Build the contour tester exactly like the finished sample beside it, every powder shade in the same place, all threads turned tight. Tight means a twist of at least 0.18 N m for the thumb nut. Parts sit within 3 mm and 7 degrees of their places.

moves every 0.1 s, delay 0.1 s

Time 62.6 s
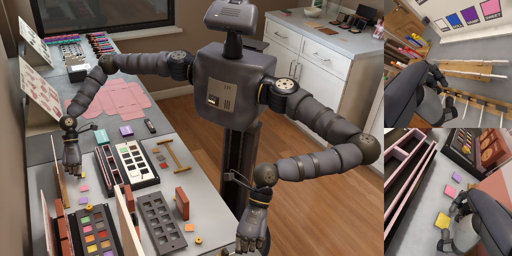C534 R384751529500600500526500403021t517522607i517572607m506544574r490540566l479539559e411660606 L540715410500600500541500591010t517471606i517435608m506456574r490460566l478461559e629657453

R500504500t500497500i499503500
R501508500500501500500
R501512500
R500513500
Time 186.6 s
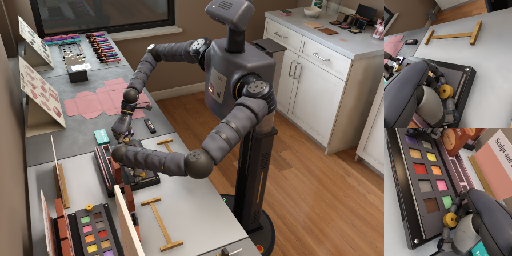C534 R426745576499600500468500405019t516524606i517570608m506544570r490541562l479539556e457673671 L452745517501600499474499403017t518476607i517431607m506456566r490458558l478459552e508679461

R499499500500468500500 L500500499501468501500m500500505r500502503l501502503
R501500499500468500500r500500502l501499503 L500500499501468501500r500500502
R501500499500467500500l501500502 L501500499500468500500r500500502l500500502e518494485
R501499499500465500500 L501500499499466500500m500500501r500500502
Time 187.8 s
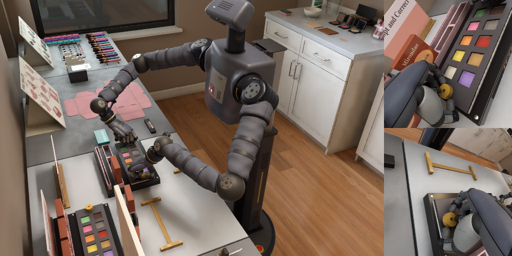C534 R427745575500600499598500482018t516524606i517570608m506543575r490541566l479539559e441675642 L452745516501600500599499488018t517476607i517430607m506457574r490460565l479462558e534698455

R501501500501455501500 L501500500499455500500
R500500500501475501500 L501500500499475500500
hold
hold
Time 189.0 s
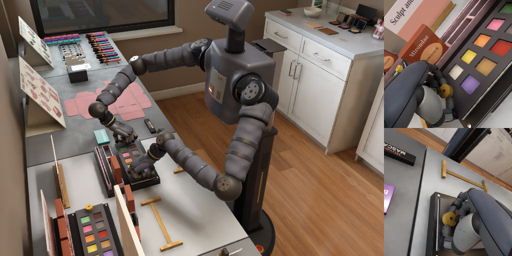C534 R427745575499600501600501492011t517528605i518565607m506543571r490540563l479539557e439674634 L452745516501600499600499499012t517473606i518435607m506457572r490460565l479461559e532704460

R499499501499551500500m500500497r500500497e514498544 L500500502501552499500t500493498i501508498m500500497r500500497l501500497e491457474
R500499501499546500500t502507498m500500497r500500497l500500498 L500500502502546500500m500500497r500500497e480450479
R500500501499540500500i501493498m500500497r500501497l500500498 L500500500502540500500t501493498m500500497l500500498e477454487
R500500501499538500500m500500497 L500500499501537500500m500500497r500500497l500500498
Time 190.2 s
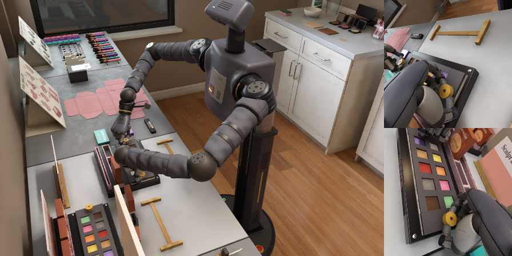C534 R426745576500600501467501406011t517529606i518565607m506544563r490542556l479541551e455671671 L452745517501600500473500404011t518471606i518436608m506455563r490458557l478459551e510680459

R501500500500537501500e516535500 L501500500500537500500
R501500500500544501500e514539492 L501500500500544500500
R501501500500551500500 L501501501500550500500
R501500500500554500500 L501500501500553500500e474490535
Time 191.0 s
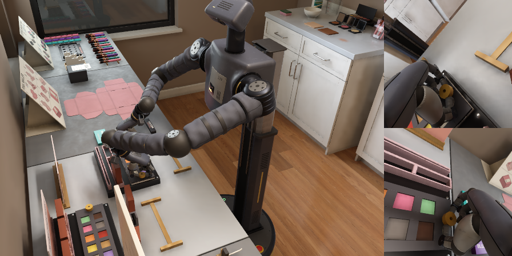C534 R427745576499600499400499498011t517529606i518565607m506544563r490542556l478541551e462699658 L452745517501600500400501491011t517471606i517436608m506455562r490458556l478459551e491675482

hold
R500500500501499499500t501504499i501497499 L500500500500498500500t500497499i501504498
R500500500500496499500t499500500i500499500 L500500500500495500500t499500500i500501500
R500500499500489500500t500498500i500501500 L500500500500489500500t500502500i500499500
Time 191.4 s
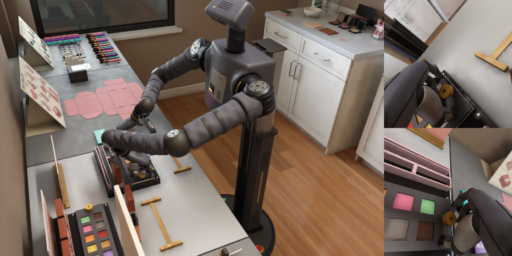C534 R427745576500600500400500496012t517528606i518565608m506544563r490542556l479541551e462699658 L452745518501600500401501490012t517472607i517435608m506455562r490458556l478459551e491675483

R500500500500482500500t500497500i500503499 L500501500500482500500t500503500i500498500
R499501500500467500500t500496501i500503500 L500501500500467501500t500504500i500497500e512504480
R499501499500454499500t499497500 L499500499500454501500t500504500i500496500
R500500499500450499500m500499503r500499502l500499502e496463525 L499499499500450500500t500502500i499497500
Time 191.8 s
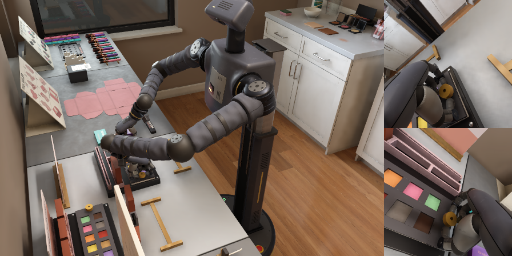C534 R426746576500600501409500458017t517525607i518569607m506544563r490542556l479541551e462693665 L452746518500600499412500452017t517476607i517432608m506455562r490458556l478459551e494677478

R501500499500450500500t500500499i499501500m500499505r500500503l500500503e488457516 L500500499500451500500m500501503r500501502l500501501
R500499500499456500500m500499505r500500503l500500503e484459506 L500500499500457500500m500502507r500501504l500501503
R499499500499464499500m500500503r500500502l500500502e484466499 L500500499500464500500t500499500m500502507r500501503l501502506
R499500500499468499500m500500503r500498503e485474494 L500500499500467501500m500500506r500501506
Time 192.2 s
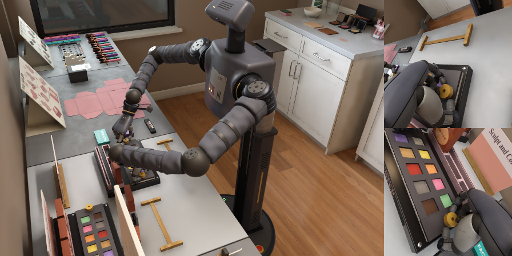C534 R427745576500600501457501409018t516524606i517570608m506543568r490542559l478541554e458676672 L452746517501600499463500407019t517477607i517430608m506456568r490459559l478460553e505680464

R498500501499469500500m500500504r500499504l500500502 L500500499500468501500m500500504l500501504
R499499500500468500500m500500504r500499505 L500500499500468500500m500500503r500500504l500500503e522497481
R500499499500467500500r500500502 L500500499500468500500m500500502r500500502
R500500499500467500500r500500502l501500502 L500500499500467501500
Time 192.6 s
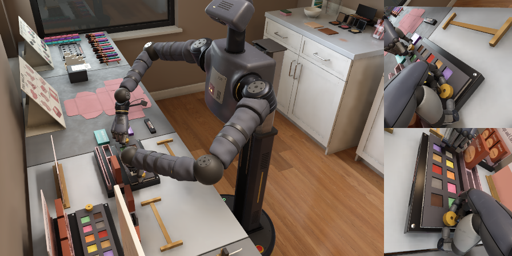C534 R426745576500600501498501400018t517524606i517570608m506543572r490540564l478540556e453670668 L452746517501600499505499400018t517476607i517430608m506457573r490460564l478461558e515680455

R501500499500465499500m500500501 L501500499500466501500r500500501
R502500499500463499500 L501500499500464500500
R501500499500462500500l500499501e486504473 L501500500500463500500e518510494
R500500499500461500500 L501500501500461500500m500500501e523531502
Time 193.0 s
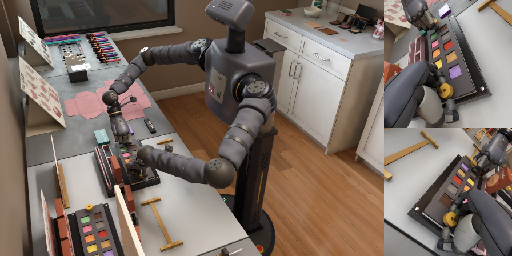C534 R426745575500600500555500417018t517524606i517570608m506543574r490540566l479540558e448673660 L452745516501600499560499420018t517476607i517430608m506457574r490460566l478461559e523678448

R500500499500460500500m500501501 L501501500500459500500e525546512
R501500499500456500500l501500501 L501501498499456500500e520546519
R501500500500452500500 L501501498499451500500
R501500500501449500500l500500501 L500501499499448500500
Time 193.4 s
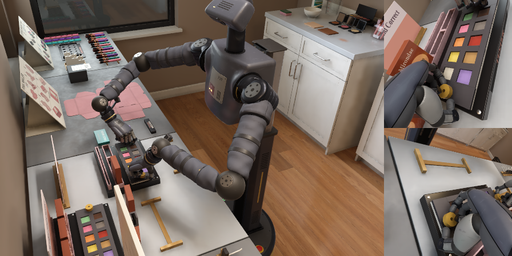C534 R427745575500600500594500467018t517524606i517570608m506544574r490540566l479540559e442674645 L452745517501600500596499472018t517476607i517430608m506457574r490460566l478461559e533694452

R501500500501448500500e490496460 L500501499499447500500
R500500500501459500500 L501500500499458500500
R500500500500480501500 L501500500499479500500
R500500501
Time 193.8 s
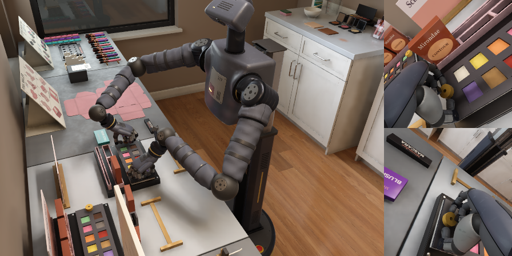C534 R427745575501600500596499529018t517524606i517570608m506544575r490540566l478539560e438673629 L452745516500600501594499534018t517476607i517430608m506457574r490460566l478461559e531708465

hold
hold
R500500499501502500500t501508500i501492500 L500500501499502500500t501492500i501506500
R500500499501505500500t500504500i500499499 L500500501499505500500t501490500
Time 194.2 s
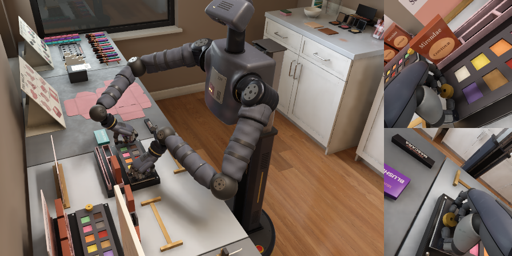C534 R427745575500600500595500532018t517524606i517569608m506544575r490540566l478539560e438673629 L452745516500600500592500539017t517476607i517430608m506457574r490460566l478461559e530709467

R500500500500511500500t501503499i501497499m500500498r500500499l501500499 L500500500500511500500t500493500i501506500
R500500500500518500500t501505498i501495498m500500497r500500497l501500497 L499500500500518500500t499502499i500502499
R500501500500533500500t501506498i501493498m500500497 L499500500500533499500t500499497i501505497m500500498r500500498l500500499
R499501500500546501500t501508498i501493498m500500497r500500497l501500497e508501536 L499501500500547499500t500495496i501508495m500500497r500500497l501500497e507469469
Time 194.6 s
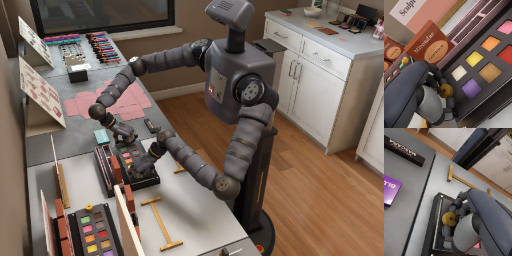C534 R427745575500600501599500510012t517528606i518565607m506544572r490540564l479540558e438674631 L452745517501600499599500517013t517473607i517434609m506457574r490460566l478461559e532706463

R499500501500551501500m500500497r500500497 L500500500501552499500t500494497m500500497r500500497
R499500502499551500500m500500497l500500498 L500499501502551499500t500492498i501508498m500500497r500500497l501499497e491457474
R500500502499546500500m500500497r500500497l500500498 L500499502502546500500t500493498m500500497r500500497e481451480
R500500501499540500500t502507497m500500497l500500498 L500499501501539500500m500500497r500500497l500500498e477454488
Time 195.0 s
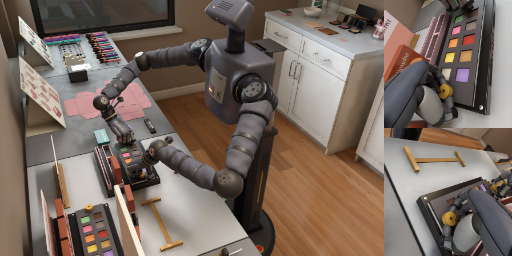C534 R426745575500600501584501446011t517529606i518565607m506544569r490540561l479540555e443675648 L452746517502600498587498451011t517472606i518435607m506456571r490460562l479461556e531691451

R500501501499537500500m500500497r500501497l500501498 L499500500501536500500m500500497r500500497l500500498
R500501501500537501500 L499500500501537499500
R501500501500539501500m500500497l500501498e512489525 L500499500501539499500m500500497r500499498l500499498
R501501501500539501500 L500499501501539500500
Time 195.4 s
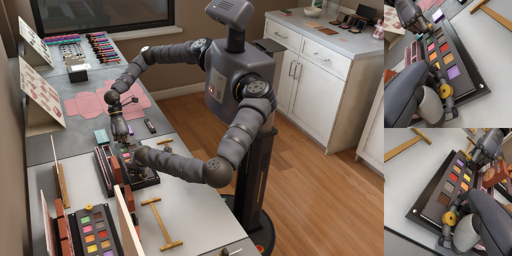C534 R426745575500600501533501406011t517529606i518565607m507544565r490541557l478541552e449673661 L452746517501600499540498408011t518471606i517436608m506456567r490460559l479460553e522679449

R501501501499536501500m500501498r500501499l500501499 L500500501501536500500i501508496m500500497r499499498
R501500501499533500500 L500500501500534500500
R502501501500532500500e512509511 L500500501500533500500m500499498r500499499l500499499e475498519
R502501500500534500500r499502499e516522511 L500500501500534500500
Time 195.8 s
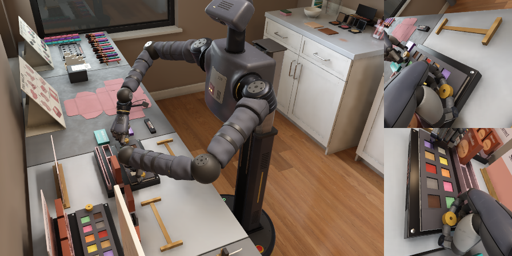C534 R426745576500600501486501401012t517529606i518565607m506545563r490541557l478542551e453669669 L452746517501600499493499400011t518471606i517436608m506456564r490459557l478459552e513680457

R502500500500535501500e517529507 L500499501500535500500
R501500500500536501500e516534500 L501500501500537499500r499499499
R501501500500543501500e514539492 L501500501500543499500
R501501500500551501500 L501500501500550500500
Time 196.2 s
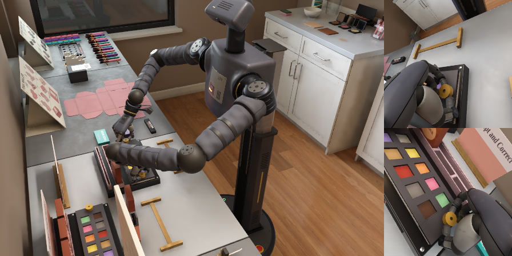C534 R426745576501600501438501421012t517529606i518565607m506545562r490543556l478542551e460680672 L452746517501600500443500418011t518471606i518436608m506455562r490458556l478458551e502679467

R501500500501554501500 L501500501499553500500
R501500500501552501500 L501500501499551500500e479490531
R501500499501534501500 L501500500500534499500
R500500499501513501500 L500500500499513500500
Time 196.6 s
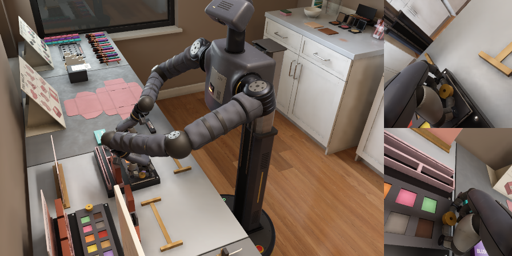C534 R427745576500600499400500493012t517529606i518565607m506545562r490543556l478542551e462697661 L452746518501600500401501487011t518471606i517436608m506455562r489457556l478458551e492676481

R500500500
hold
Rt501506498i501495498 Lt499495498i501506497
R500500499501498499500t500502499i500498499 L500500500500498500500t500498499i501503499
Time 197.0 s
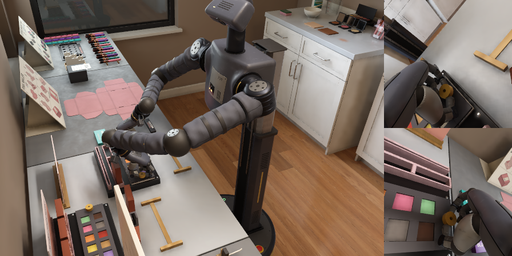C534 R427745576499600500400499499012t518529606i518565607m506545562r490543556l478542551e462700657 L452746518501600499400501492011t518471606i517436608m506455562r489457556l478458551e490675483

R500500499500495499500t500499500i500501500 L500500500500496500500t500501500i500499500
R499500500500490500500t500498500i500502500 L500500500500491500500t500502500i500498500
R499500500500483500500t500496501i500503500 L500500500500483500500t499504500i499497500
R499501500500469500500 L500500500500468500500t499504500i499497499
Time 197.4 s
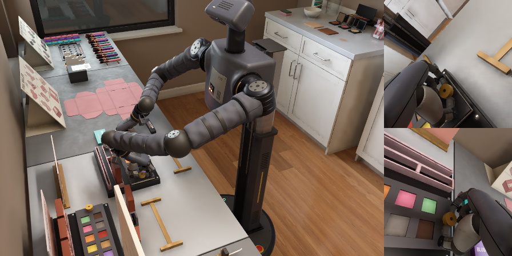C534 R427745576500600500401500487015t518527606i518567608m506545562r490543556l478542551e462698659 L452746518501600499402500481014t518473607i517433608m506455562r489457556l478458551e491675482

R500501500500455499500t499498500 L500500499500455500500e519506471
R500500500500449499500m500499503r500499502l500499501e496462526 L499500499500450501500t500501500i500498500m500501503r500501502l500501502
R501500499500450499500i500501500e489458517 L499500499500450501500m500501506r500501504l501502503
R500500499499456500500l500500501e485459507 L500500499500456500500m500500507r501503505l501502505
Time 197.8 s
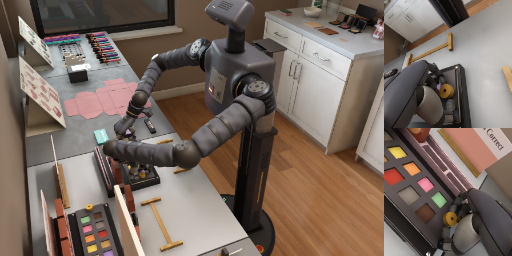C534 R426746576500600502430501428018t517524606i518569607m506544564r490542557l478541552e461686670 L452746518500600499435499424019t517476607i517430608m506456564r490458557l478459552e498678471

R499500500499463500500r500500501l501500501e484465500 L500500499500464500500m500500506r500501506l500501503
R499500501499468499500i499501501e484471494 L500500499500468501500m500500505l500500502
R499500501500469499500 L500500499500468501500t499500500r500499503l500500502
R499500500500468500500l500500501 L500500499500468501500m500500502r500500502
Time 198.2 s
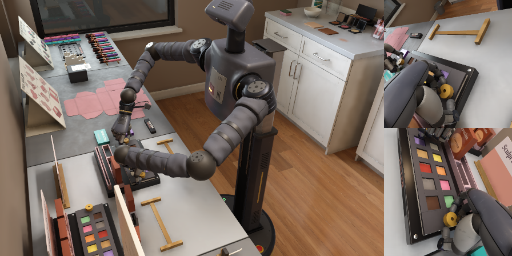C534 R426746576500600501478501402018t517524606i517570608m506544565r490542558l478541553e455671670 L452745517501600499485499401019t518477607i517430608m506456572r490460564l478460556e510679459

R501500499500467500500 L501500499501468500500r500500502l501500502
R501500499500467499500 L501500499500467500500
R501500499500465499500 L500500499499466500500m500500501l501500501e517492485
R501500499499463500500 L500500499500464500500l500500501
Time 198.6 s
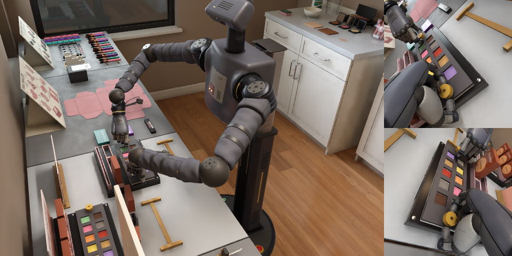C534 R426746576500600501528501404018t517524606i517570608m506544565r490542558l478541553e451671665 L452746517501600499535498406018t517476607i517430608m506456573r490460566l479461558e520679451

R500500499500463500500 L501500500500463500500e520510493
R500500499500461500500 L502501501500462500500e525531501
R501500499500459500500i500499500 L501501500500460501500e526545511
R501500499501457500500 L500501498499456501500e521547518
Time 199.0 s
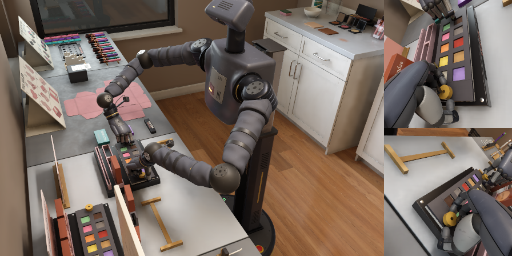C534 R426746575500600500571500430018t517524606i517570608m506544565r490542558l478541553e445674654 L452746517501600499575499434018t517476607i517430608m506456574r490460566l478461559e528684449

R501500500501453500500m500500501r500500501 L500500498499451500500
R501500500501449500500m500500502l500499501e487497457 L500500499499448500500
R500501500501447500500m500499505r500498503l500500502 L500501499499446500500
R500500500501457500500i500501500m500500506r500499504l500500502 L501500500499456500500
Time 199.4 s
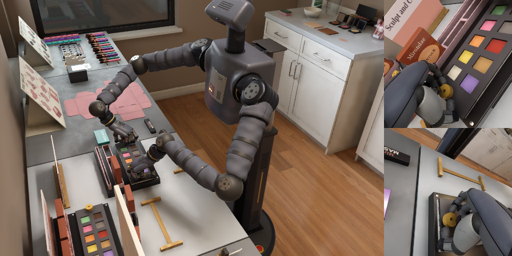C534 R427745575500600500600500504018t517524606i517569608m506544567r490542559l478540554e439674637 L452745516501600500600499509019t517476607i517430608m506456574r490460566l478461559e533701458

R501500501500478500500m500500505r500499505 L501500500499477500500
R500500501m500500503r500499503l501500502
Rm500500502r500500502
Rr500500502l500500502
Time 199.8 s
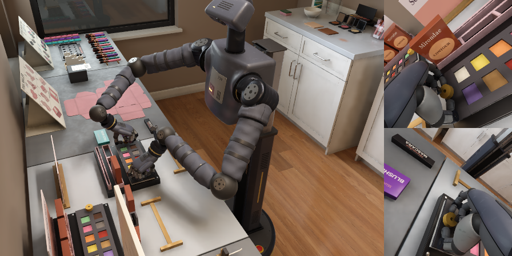C534 R427745575500600500594500533018t517524606i517570608m506543573r490540565l478541557e438674629 L452745516500600500592500539019t517476607i517430608m506456574r490460566l478461559e530708467

hold
Rt501503500i501496500l501498502 Lt500496500i500504500
R501500500500502500500t501510500i501489500 L501500500499502500500t501489500i501511500
R501499500500504500500t500502499i500498499r500500499 L501500500500504500500t500498499i500502499m500500499
R500499500500510501500t500504498i500497497m500500498r500500497l500500498 L500500500500510500500t501497498i501503497m500500497r500500498l501500498
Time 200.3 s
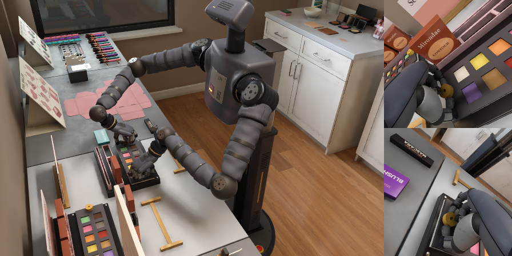C534 R427745575500600500595500531012t517528607i517565609m506544574r490540566l479539559e438674629 L453745516501600499593500537012t517472607i517434609m506456574r490460566l478461559e530708467

R500500500500517501500t501507497i501495496m500500497l501500497e501499510 L500500500500517500500t501494497i501506496r500500497
R500500500500531500500m500500497r500500497 L499499500500531500500m500500497r500500497l501500497
R500500500500545500500t501507497i501494498m500500497r500500497l501501497 L499500501501546500500t500493498i501507498m500500497r500500497
R500500500499551500500m500500497r500500497e511501542 L500500501501552500500m500500497r500500497l501500498
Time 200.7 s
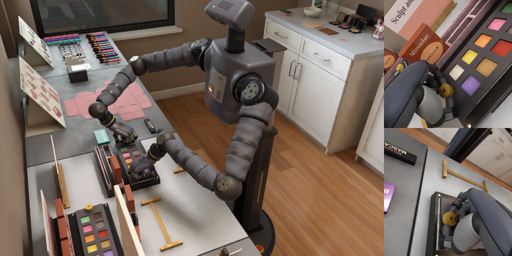C534 R427746575499600501600501494011t517529606i518565607m506544571r490540563l479539556e439674634 L452746516501600499600499500011t518472606i518435607m506456571r490460563l479461556e533704460

R500499501499551500500m500500497r500500497l500500498 L500499502501552499500m500500497r500500497l500500498e490456473
R500499501499546500500m500500497r500500497l500500498 L500499502501546499500m500500497r500500497l500500498e479449478
R500499500499540500500 L500500501501539500500e476453487
R500499501499537500500i501494498m500500497r500501498l500501498 L500500500501536500500t500493497m500500497r500499497l500499498
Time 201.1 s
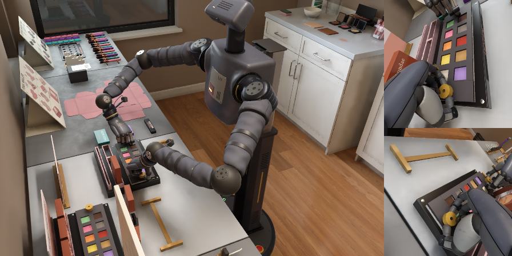C534 R426746575500600501570501429011t517529606i518565607m507544567r490540559l479540553e444674652 L452746517501600499574498433011t517471606i518435607m506456567r490460559l479460554e529685449

R500500501500537501500 L500500500501537500500
R500500500500538501500 L500499501501539499500
R500500501500539501500t502507498m500501498r500501498l500501499 L500499501501539499500m500499498r500499499l500499499
R501500501500537500500e509489517 L500499501501537500500e478502516
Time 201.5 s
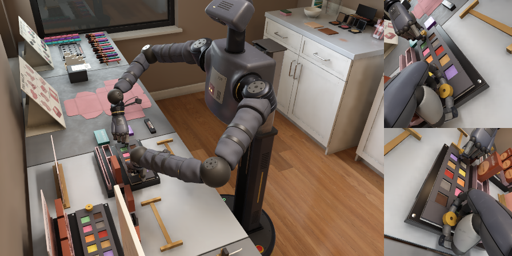C534 R426746576499600501520501402011t517529606i518565607m507544564r490541558l478541552e450672664 L452746517501600499527499404011t517471606i517435607m506456564r490459557l478459552e520679451

R501500501499534500500 L500499501500534500500
R501500500499532500500t501507497r499502499e511507511 L500500501500533500500r499499499
R502500500500533500500e515522509 L501500501500534500500
R501500500500535500500e516529505 L501499501500535500500
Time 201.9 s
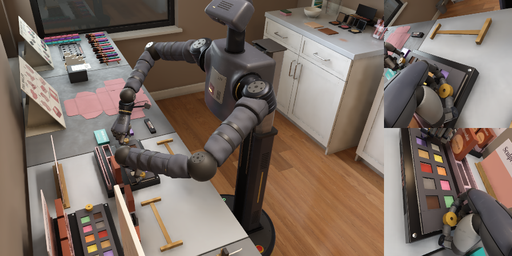C534 R426746576500600501469500405011t517529606i518565607m507545563r490542556l478541551e455670670 L452746517500600500475500403011t517471606i517435607m506455563r490458556l478459551e511680458

R501500500500537500500e516533501 L501500501500536500500
R501500500500543500500e515540493 L501500501500542500500
R501500500500550501500 L501500501499549500500
R500500500501554501500 L502500501499553500500e472490536
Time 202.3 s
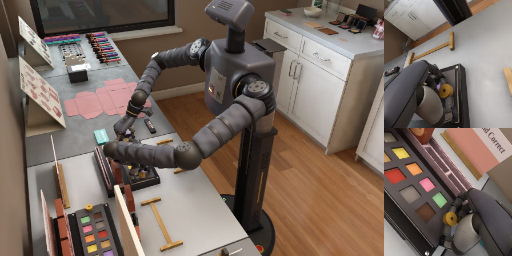C534 R426746576500600500427500432011t516529606i518565607m507545563r490543556l478541551e461684671 L452746517500600500430500428011t517471606i517435607m506455563r490458556l478459551e500678470

R500500500501553500500 L502500500500552500500
R501499500501537500500 L501500500499535500500
L501500500499514500500
R500500500501503500500
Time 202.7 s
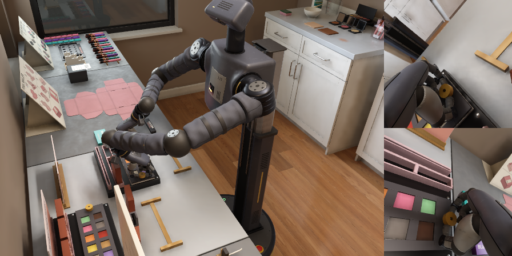C534 R427746576500600499400500497011t517529606i518565607m507545563r490543556l478541551e462699658 L452746518500600500400500491011t518471606i518435607m506455563r490458556l478459551e491675482

R500500500501501500500
hold
Rt502506497i501495498 Lt500494498i501506498
R500500500500498500500t501503499i500498499 L501500500500499500500t500497499i501503499
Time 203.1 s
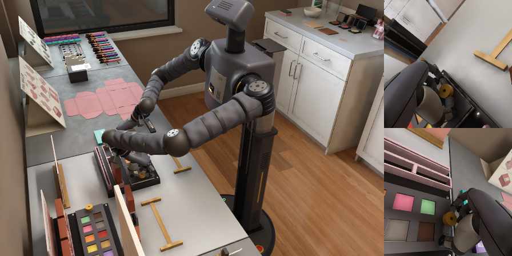C534 R427746576500600500400500498011t517529606i518565607m507545563r490543556l478541551e462700657 L452746518500600500400500492011t518471606i518435607m506455563r490458556l478459551e491675482

R500500500500496500500t500499500i500501500 L501500500500496500500t500501500i500499500
R500500500500491500500t500498500i500502500 L500500500499491500500t500502500i500498500
R499500500501485500500t499497501i500503500 L500500500500484500500t499503500i499497500
R499500500501470499500t499497501 L500500500500470501500t499503500i499497500
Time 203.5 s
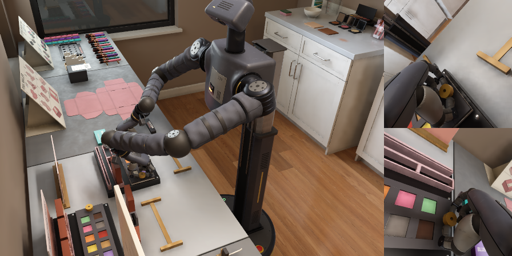C534 R427746576499600500401499488014t517527606i518567607m507545563r490543556l478541551e463699659 L452746518501600499402501482014t518473607i518433608m506455563r490458556l478459551e491675482

R500500500500455499500t499497500 L500501499500456501500t500503500e519505471
R500500500500450499500 L499500499500450501500m500500501r500500501
R501500499500450499500t500499499m500500501e489458518 L499500499500450501500i500499500
R500500499499455500500m500499502r500499502l500499501e483456508 L500500498500455500500m500501503r500501502l500500502
